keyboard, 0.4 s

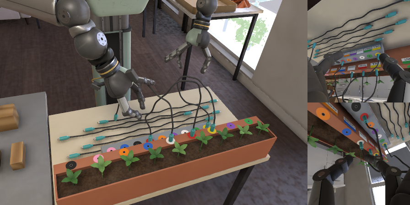R -11 477 533, 53 85 -4, 23 -10 97, 21, tips 0 -20 145, 23 109 123, 0 19 147, -23 103 129. L 180 502 830, -14 93 -34, 98 8 -18, 70, tips 0 50 145, 23 -102 130, 0 -38 147, -23 -99 132. Base. Camera 711, 4 64 77, 100 -7 0

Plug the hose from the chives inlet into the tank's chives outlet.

R> d10 r6 w3 index 0 -1 1 ring 0 -1 -1 L> a70 f15 s7 i4 q5 j1 x28 thumb 0 -9 0 middle 0 10 0
